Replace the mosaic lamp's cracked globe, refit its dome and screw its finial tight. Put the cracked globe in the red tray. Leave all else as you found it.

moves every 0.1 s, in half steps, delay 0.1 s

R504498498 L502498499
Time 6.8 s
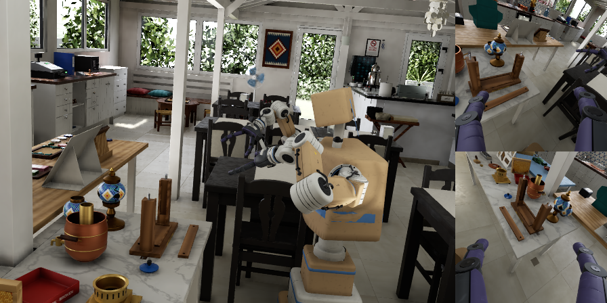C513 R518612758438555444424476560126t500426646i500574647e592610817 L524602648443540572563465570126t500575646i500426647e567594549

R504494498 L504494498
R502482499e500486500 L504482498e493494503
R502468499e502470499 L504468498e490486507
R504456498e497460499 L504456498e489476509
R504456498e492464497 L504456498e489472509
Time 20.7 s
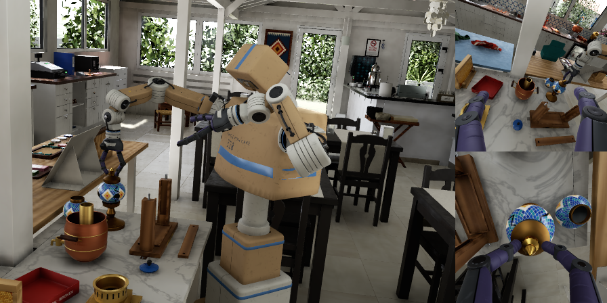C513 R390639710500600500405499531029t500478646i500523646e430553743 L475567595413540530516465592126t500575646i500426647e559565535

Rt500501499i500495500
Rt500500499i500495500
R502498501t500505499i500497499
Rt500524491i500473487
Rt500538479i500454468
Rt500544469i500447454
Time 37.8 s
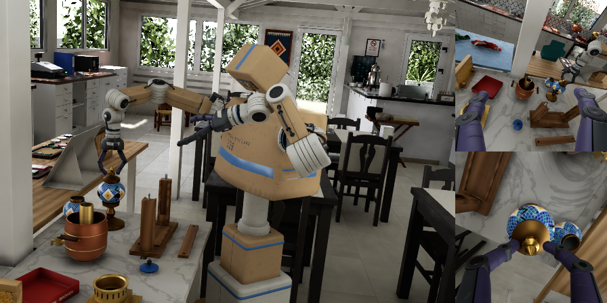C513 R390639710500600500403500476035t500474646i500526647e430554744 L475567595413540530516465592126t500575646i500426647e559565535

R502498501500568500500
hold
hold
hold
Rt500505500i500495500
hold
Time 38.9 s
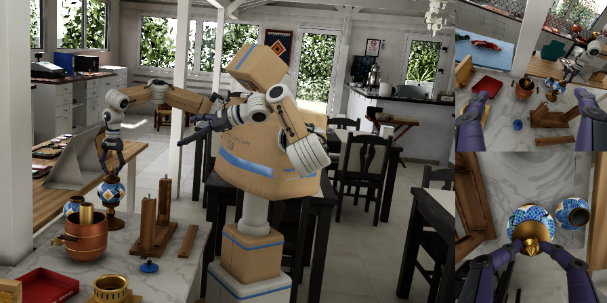C513 R390639710500600500403499525023t500480646i500520647e430555744 L475567595413540530516465592126t500575646i500426647e559565535

Rt500513495i500483493
Rt500521491i500473486
Rt500523490i500471485
R504496502500476500500i500471485
R504496502500434500500
R504496502500402500500
R504494502500390500500
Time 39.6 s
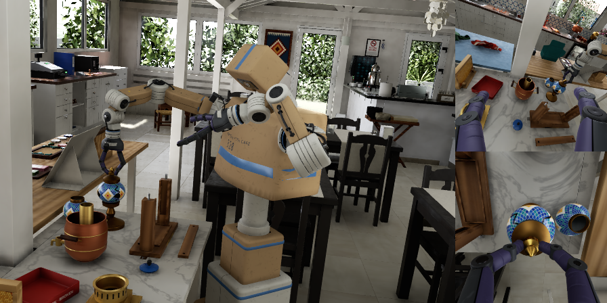C513 R390639710500600500401500512019t500482646i500517646e430554744 L475567595413540530516465592126t500575646i500426647e559565535

R504494502500390500500e502484492
R504496502500390500500
R504494502500390500500
R504494502500388500500
R502496501500388500500
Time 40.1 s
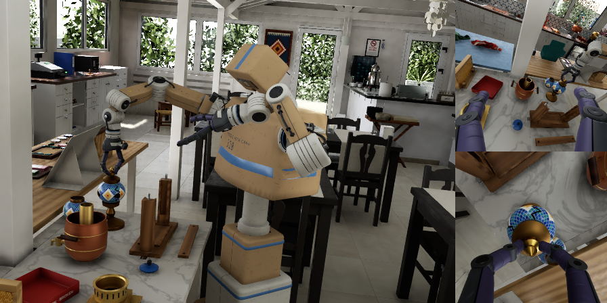C513 R390639710500600500437500423019t500482646i500517646e430551743 L475567595413540530516465592126t500575646i500426647e559565535

R502496501500390500500e498500490
R502494501500388500500
R504494502500388500500e497502492
R504496502500390500500
R502496501500388500500e498500490
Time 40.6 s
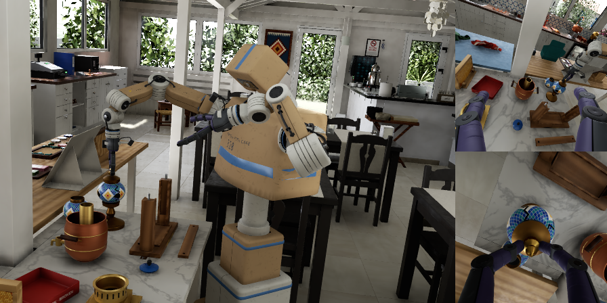C513 R390639711501600500543499409019t500482646i500518646e430550743 L475567595413540530516465592126t500575646i500426647e559565535

R502494501500388500500
R504494502500386500500e499500493
R504494502499388502500
R502494501499390502500e498502495
R502494501500388500500
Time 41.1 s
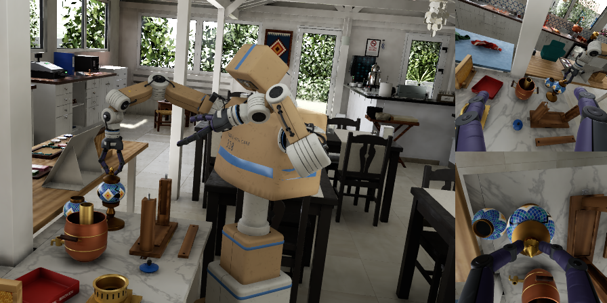C513 R390639711501600500599499489019t500482646i500518646e431550742 L475567595413540530516465592126t500575646i500426647e559565535

R502494501500388500500e497504492
R502494501499390502500
R502494501499390502500e499502497
R502494501502390501500
R502494501502388501500e498502495
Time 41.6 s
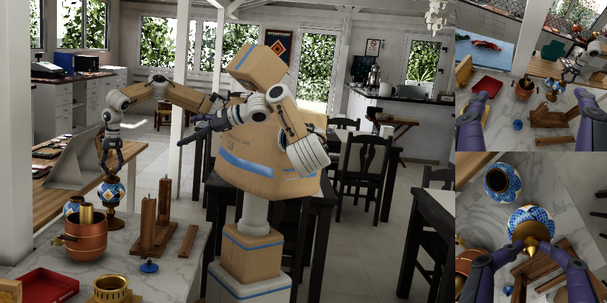C513 R390639710500600500561500579019t500482646i500517646e430550742 L475567595413540530516465592126t500575646i500426647e559565535

R503494499500386500500
R502496501500386500500e499502497
R502494501499386502500
R502494501500388500500
R502494501500414500500
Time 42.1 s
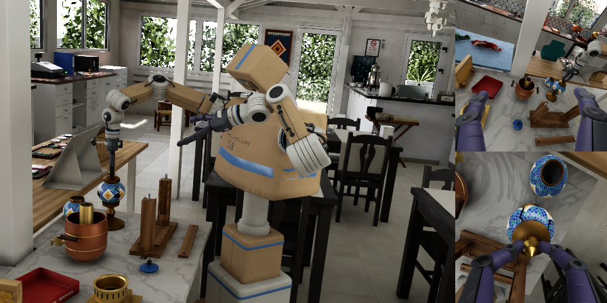C513 R390639710499600501463499593019t500482646i500517646e431550742 L475567595413540530516465592126t500575646i500426647e559565535

R502494501500456500500
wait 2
Rt500516494i500477490
Rt500506498i500492497
Rt500499500i500501500
Rt500497500i500503500
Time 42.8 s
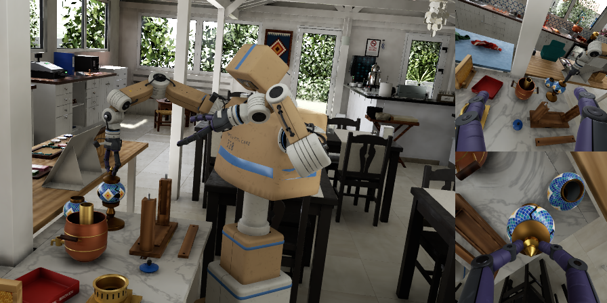C513 R390638710500600501430499571020t500481646i500518646e431548741 L475567595413540530516465592126t500575646i500426647e559565535

Rt500496500i500505500
Rt500494499i500507500
Ri500505500
Rt500497500
R504498500500508500500
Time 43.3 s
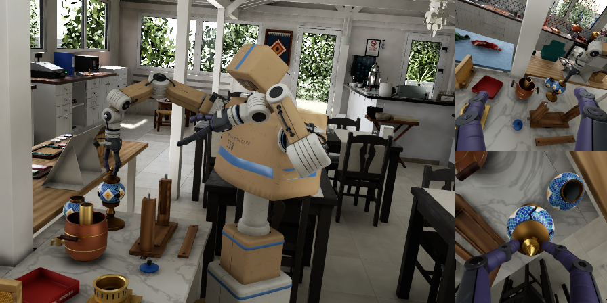C513 R390638710500600501430499572033t500474645i500524646e431548741 L475567595413540530516465592126t500575646i500426647e559565535

R504498500500546500500
R504498502500586500500
R502498501500608500500
R502498501500612500500
R504498502500610500500
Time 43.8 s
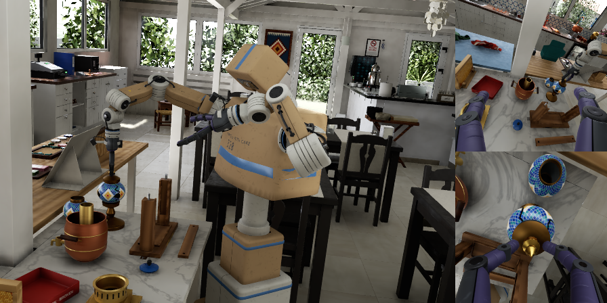C513 R390638710500600501487499599035t500473646i500525646e430550742 L475567595413540530516465592126t500575646i500426647e559565535

R504496502500610500500
R504496500500612500500
R503498499500610500500e497504492
R502498501500610500500
R502496501500612500500e499498493
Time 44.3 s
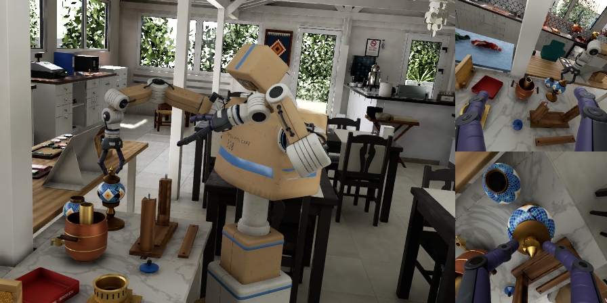C513 R390638710501600500577499564035t500474646i500525646e430554743 L475567595413540530516465592126t500575646i500426647e559565535

R504496502500614500500
R504496500502610501500e499498493
R503498499500610500500
R503496499500612500500e499498493
R504498502500612500500e499496493
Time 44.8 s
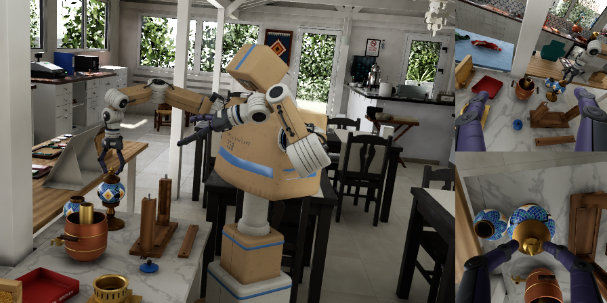C513 R390638710501600500594499467035t500474646i500525646e430554743 L475567595413540530516465592126t500575646i500426647e559565535

R504496500500610500500
R504496502500614500500e498502495
R502498501500612500500
R503498499500612500500e498502495
R504498502500612500500e499500497
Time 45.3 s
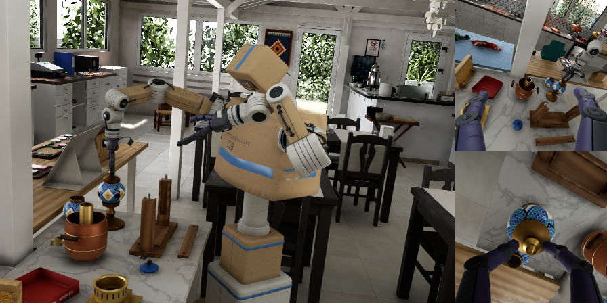C513 R390638710500600500520500402035t500474646i500525646e430554743 L475567595413540530516465592126t500575646i500426647e559565535

R503496499500610500500e500496496
R503496499500610500500
R503496499500612500500e499504497
R504498502499614502500e501496498
R504498502499612502500
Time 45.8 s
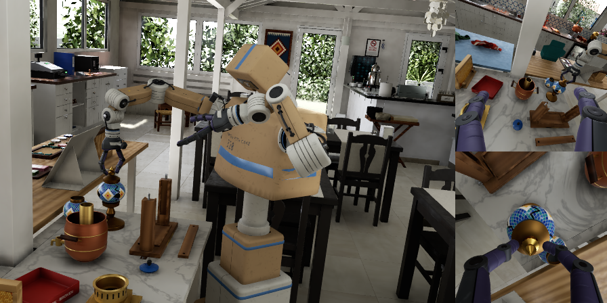C513 R390638710500600500427500432035t500474646i500525646e430554743 L475567595413540530516465592126t500575646i500426647e559565535

R504496502500610500500e498502495
R504496502500610500500
R503496499500604500500e498504495
R502498501500568500500
R502498501500524500500
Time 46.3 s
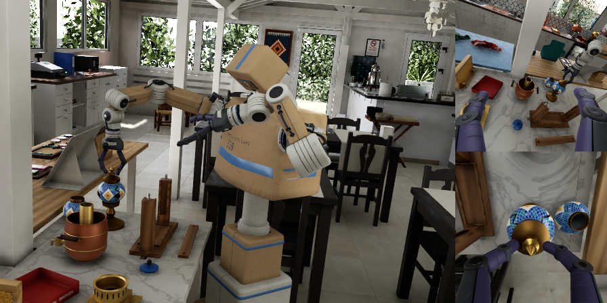C513 R390638710500600500402500522035t500474646i500525646e430555744 L475567595413540530516465592126t500575646i500426647e559565535

hold
hold
Rt500505500i500496500
hold
Rt500505500i500496500
Rt500505500i500496500
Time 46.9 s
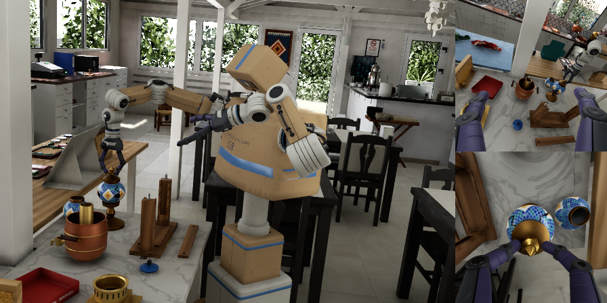C513 R390638710500600500404500526029t500477646i500523646e430555744 L475567595413540530516465592126t500575646i500426647e559565535

Rt500505500i500496500
Rt500499500i500496500
Rt500499500i500496501
Rt500506498i500495498
Rt500516494i500484493
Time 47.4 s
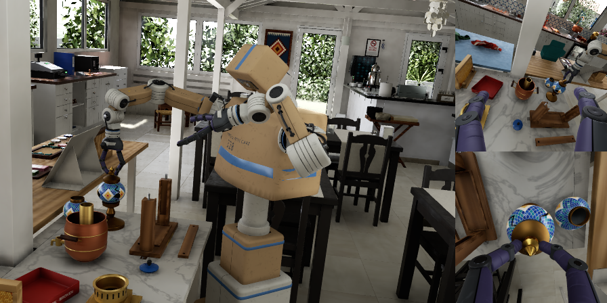C513 R390638710500600500403500526023t500478646i500518647e430555744 L475567595413540530516465592126t500575646i500426647e559565535

R504496500t500523491i500474487
R503496499499492502500t500523490i500471486
R502494501499454502500
R502494501500414500500i500471485
R503494499500392500500e501484489
R503494499500390500500
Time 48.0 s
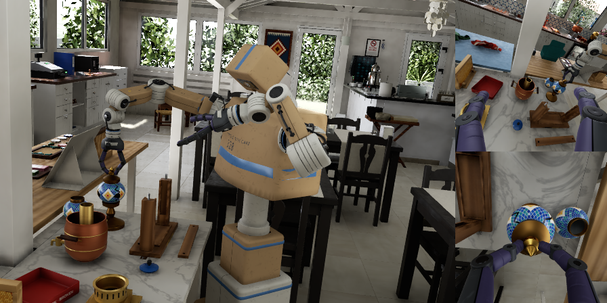C513 R390638710500600500400500494019t500482646i500517646e430554744 L475567595413540530516465592126t500575646i500426647e559565535

R503494499500386500500
R503494499500388500500
R503494499500388500500
R503494499500388500500
R504494500500386500500
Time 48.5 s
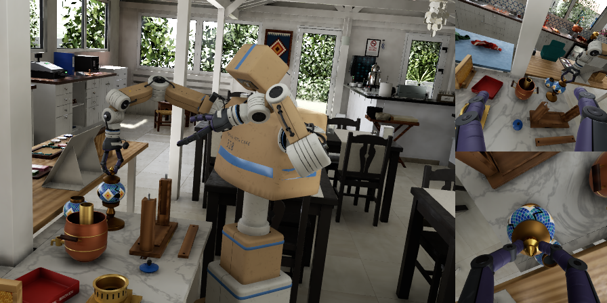C513 R390638710500600500452500412019t500482646i500517646e430551743 L475567595413540530516465592126t500575646i500426647e559565535

R504494500499390502500e498500495
R504494502500390500500
R504494502500388500500e497502492
R504494500500390500500
R504494502500388500500e499500493
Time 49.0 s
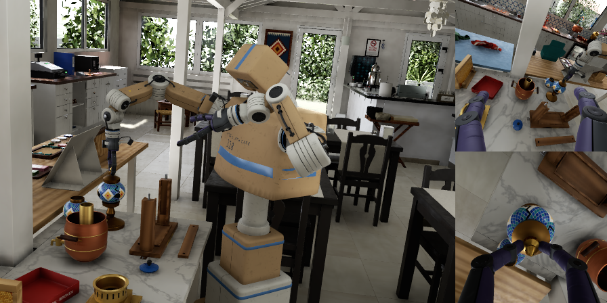C513 R390638710501600500551499414019t500482646i500517646e430550742 L475567595413540530516465592126t500575646i500426647e559565535

R504494502500386500500
R504494502500390500500e499500493
R502494501499388502500
R502494501499388502500e498502495
R504494502500388500500
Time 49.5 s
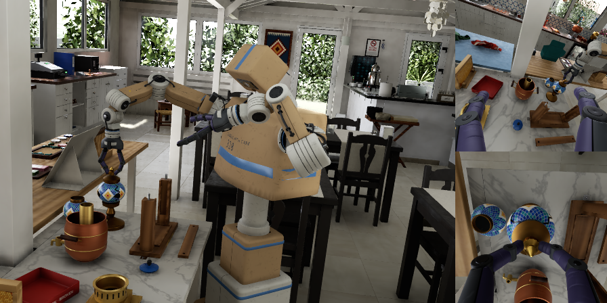C513 R390638710501600500600499499019t500482646i500517646e431549742 L475567595413540530515465592126t500575646i500426647e559565535

R502494501500390500500e497502492
R502494501500390500500e497506496
R502494501499386502500
R502494501499388502500e500498496
R502494501501386503500
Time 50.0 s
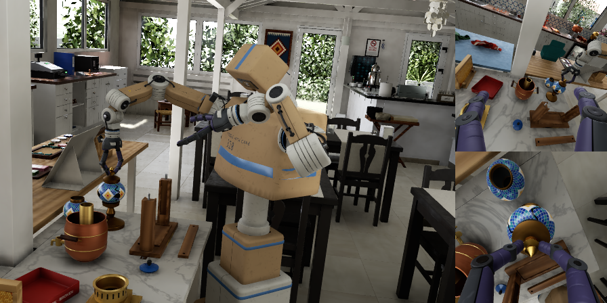C513 R390638710501600500553499585019t500482646i500517646e430550742 L475567595413540530516465592126t500575646i500426647e559565535

R502494501502390501500e498502495
R502494501500390500500
R502494501500388500500
R502494501500394500500
R502494501500434500500
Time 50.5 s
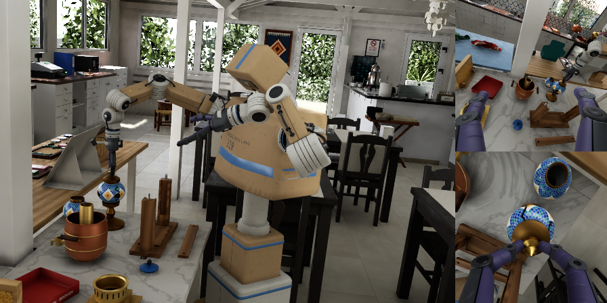C513 R390638710500600501455499589019t500482646i500517646e431549742 L475567595413540530516465592126t500575646i500426647e559565535

R502494501500476500500
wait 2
Rt500516493i500477490
Rt500506498i500492497
Rt500499500i500501500
Rt500497500i500503500
Rt500496500i500505500
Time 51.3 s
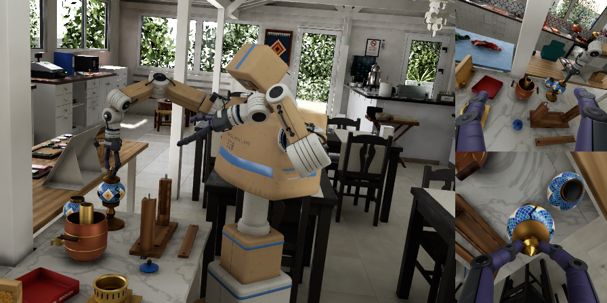C513 R390638711500600501430499572021t500480646i500518646e431548741 L475567595413540530516465592126t500575646i500426647e559565535

Rt500495499i500507500
Rt500495500
Rt500497500i500503500
R504498500500506500500t500499500
R504498500500544500500
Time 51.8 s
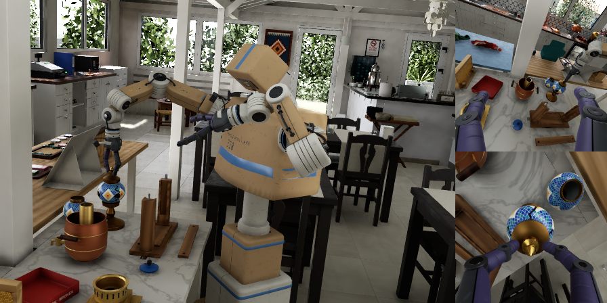C513 R390638711500600501431499572035t500474646i500525646e431547741 L475567595413540530516465592126t500575646i500426647e559565535

R504498502500586500500
R504496502500606500500
R504498502500610500500
R502498501500610500500
R503498499500610500500
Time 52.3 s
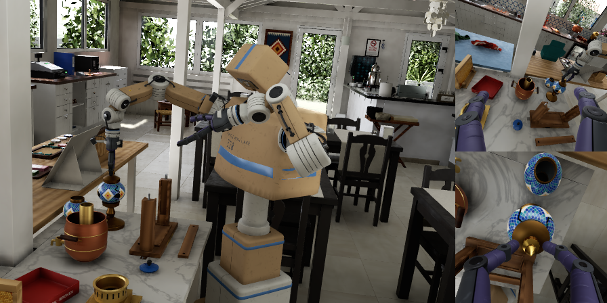C513 R390638711500600501495499600035t500474646i500525646e430551742 L475567595413540530516465592126t500575646i500426647e559565535

R504498500500610500500
R504496500500610500500e498506495
R504496502500610500500
R503496499500610500500e497502492
R502498501500612500500e498496490
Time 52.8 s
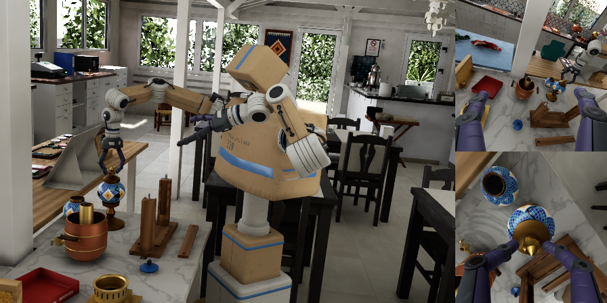C513 R390638710500600500582500557035t500474646i500525646e430554743 L475567595413540530516465592126t500575646i500426647e559565535

R503498499500608500500
R504498502500610500500e498502495
R504498502500608500500
R504496500500608500500e499496493
R504498502500610500500
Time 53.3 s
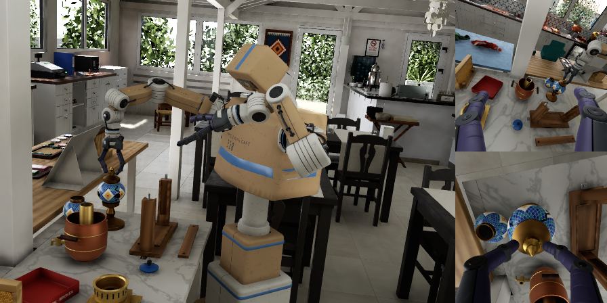C513 R390638710500600500592500461035t500474646i500525646e430554743 L475567595413540530516465592126t500575646i500426647e559565535

R503496499500612500500e498502495
R504498502500612500500
R503496499500610500500e498502495
R504496502500612500500e499496493
R503496499500608500500
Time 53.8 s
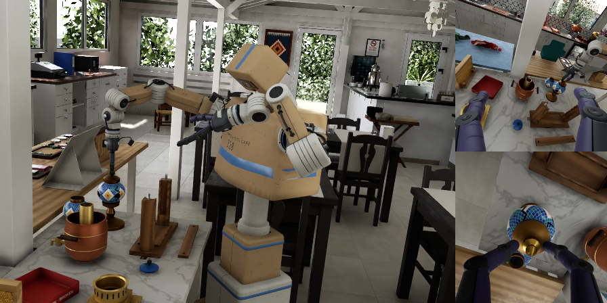C513 R390638710500600500515500401035t500474646i500525646e430554744 L475567595413540530516465592126t500575646i500426647e559565535

R503498499498610499500e500498496
R504498502498612499500
R504496502500610500500e500496496
R504498502500608500500
R503496499500604500500e498502495
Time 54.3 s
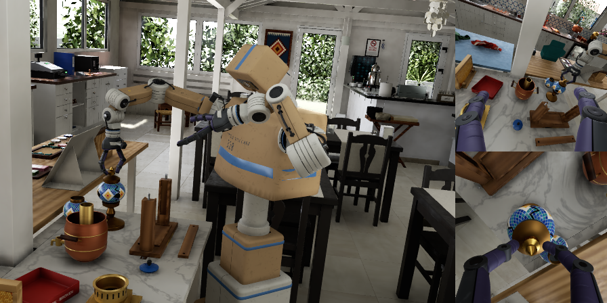C513 R390638711500600499424500435035t500474646i500525646e430554744 L475567595413540530516465592126t500575646i500426647e559565535

R504498502500566500500
R503496499500526500500
hold
hold
Rt500504500i500496500
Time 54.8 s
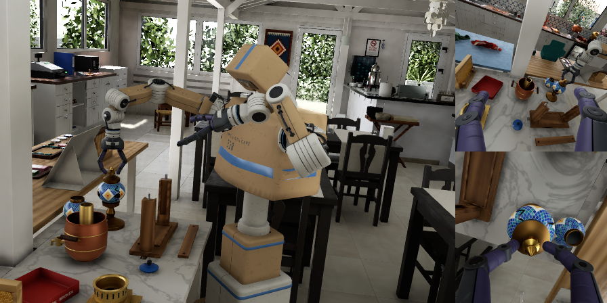C513 R390638710500600500402500479035t500474646i500525646e430554744 L475567595413540530516465592126t500575646i500426647e559565535

hold
Rt500504500
Rt500504500i500496500
Rt500504500i500496500
Rt500504500i500496500
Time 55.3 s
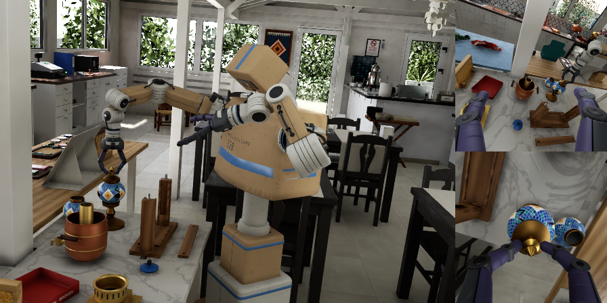C513 R390638710500600500402500479025t500479646i500520646e430554744 L475567595413540530516465592126t500575646i500426647e559565535

Rt500499500i500499500
Rt500507497i500489496
Rt500515494i500478491
Rt500522490i500470485
R504496502499492502500t500520491
R504496502499454502500t500521491
R504494502500414500500
R502494501502396501500i500471486e501482485
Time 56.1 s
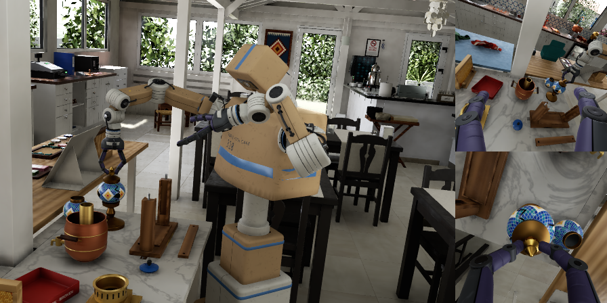C513 R390638710499600499406499465019t500482645i500517646e430554745 L475567595413540530516465592126t500575646i500426647e559565535

R502496501500390500500
R502494501500390500500
R502494501500390500500
R502496501500392500500
R502494501500392500500e499500493
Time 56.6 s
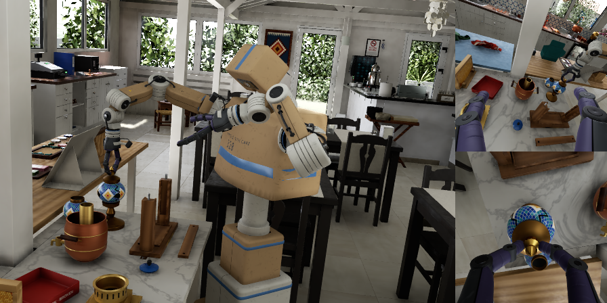C513 R390638710501600499478499402019t500482645i500518646e431550743 L475567595413540530516465592126t500575646i500426647e559565535

R502494501499390502500
R502496501499392502500e498502495
R502494501502388501500
R502494501502390501500e496502489
R503494499500388500500
